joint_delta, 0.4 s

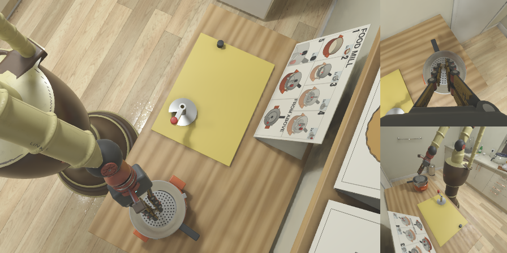R joints -14 -26 80 90 -65 18 -90, 549 52 1104, 51 -16 -84, -28 -96 1, 11. Torso joints 418. Camera 597 149 1988, -12 17 -98, 80 60 0

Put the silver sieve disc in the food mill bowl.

R501504610423366489638489 T501
